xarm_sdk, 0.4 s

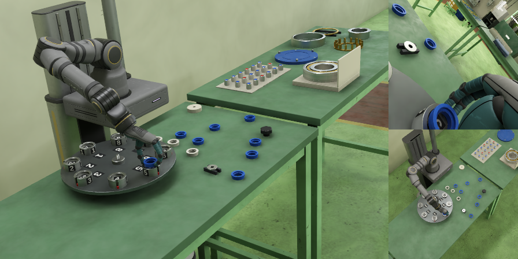R 499 -256 89, 4 0 -100, 97 26 4, 35, tips 13 13 104, 20 60 105, 5 60 105. Base. Camera 1504 -1183 783, -61 68 -41, 77 63 -9
arm.set_servo_cartesian([499.3, -255.9, 89.4, 177.5, 0.5, 104.9])
arm.set_gripper_position(364)
arm.move_thumb(12.7, 12.7, 104.4)
arm.move_index(20.2, 60.2, 105.5)
arm.move_middle(5.5, 59.6, 104.9)
base.move(0.0, 0.0, 0.0)

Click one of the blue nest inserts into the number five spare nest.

arm.set_servo_cartesian([498.9, -255.9, 86.5, 177.5, 0.5, 104.9])
arm.set_gripper_position(206)
arm.move_thumb(13.6, 15.8, 103.9)
arm.move_index(19.7, 58.7, 105.0)
arm.move_middle(5.5, 57.6, 104.4)
base.move(0.0, -0.1, 0.0)
